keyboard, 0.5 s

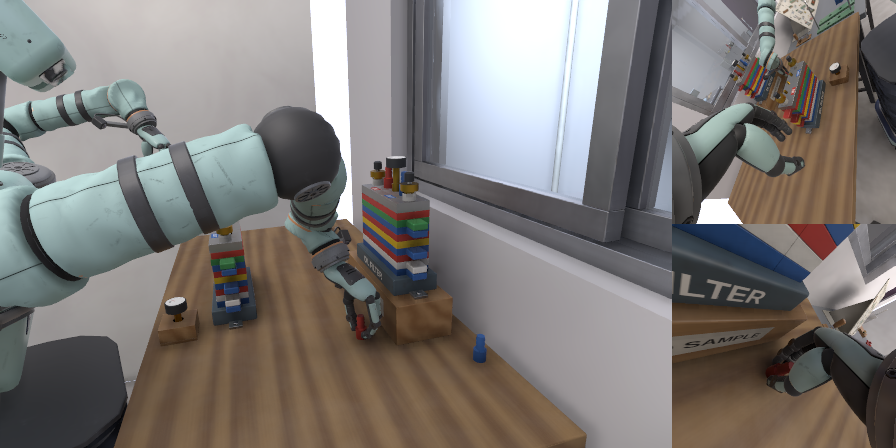R 27 361 600, 0 100 0, 70 0 -71, 15, tips 12 24 104, 20 50 105, 6 51 105. L -411 139 932, 0 100 0, -89 0 47, 34, tips 13 -16 104, 20 -62 105, 5 -63 105. Base. Camera 1180, -1 28 96, 100 5 0

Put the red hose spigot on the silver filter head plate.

R> a27 r68 w21 q6 x15 thumb 0 3 -1 index 0 -1 0 middle -1 -2 -1
